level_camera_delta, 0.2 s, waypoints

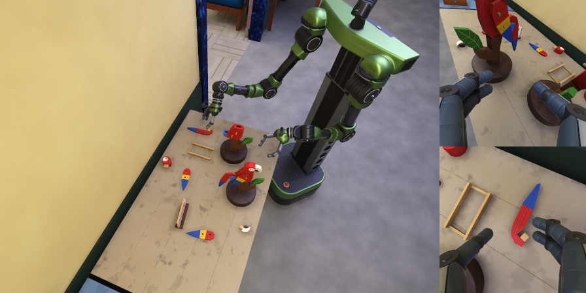R -53 1252 1072, -43 88 -19, -23 9 97, 58, tips 0 -38 145, 12 37 147, -12 37 146. L 278 1163 805, -74 50 -45, -58 -13 81, 59, tips 0 39 145, 12 -38 147, -12 -38 147. Base. Camera 1366, 2 82 58, 100 -2 0

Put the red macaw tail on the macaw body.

R461523508502529475499t500500500i500500500m500500500 L500499500500500500499t500500500i500500500m500500500 B500499500
